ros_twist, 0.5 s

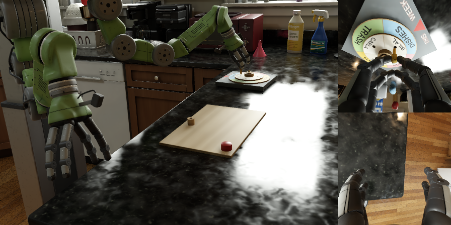R 432 -443 117, 30 -22 -93, 5 -97 24, 126, tips 18 -74 147, 18 74 147, -18 74 147, -18 -74 147. L 498 638 88, 37 29 -88, -63 77 -1, 8, tips 18 11 146, 18 -13 146, -18 -5 145, -18 6 145. Base. Camera 917 -981 483, -42 84 -35, 90 43 -5

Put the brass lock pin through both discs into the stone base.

right_twist: {linear: {x: 0.000, y: 0.000, z: 0.000}, angular: {x: 0.00, y: 0.00, z: 0.00}}
right_gripper: {position: 0.126}
right_thumb: {thumb_x: 0.000, thumb_y: 0.000, thumb_z: 0.000}
right_index: {index_x: 0.000, index_y: 0.000, index_z: 0.000}
right_middle: {middle_x: 0.000, middle_y: 0.000, middle_z: 0.000}
right_ring: {ring_x: 0.000, ring_y: 0.000, ring_z: 0.000}
left_twist: {linear: {x: -0.003, y: 0.000, z: -0.048}, angular: {x: 0.00, y: 0.00, z: 0.00}}
left_gripper: {position: 0.000}
left_thumb: {thumb_x: 0.000, thumb_y: 0.000, thumb_z: 0.000}
left_index: {index_x: 0.000, index_y: 0.000, index_z: 0.000}
left_middle: {middle_x: 0.000, middle_y: 0.000, middle_z: 0.000}
left_ring: {ring_x: 0.000, ring_y: 0.000, ring_z: 0.000}
cmd_vel: {linear: {x: 0.000, y: 0.000}, angular: {z: 0.000}}
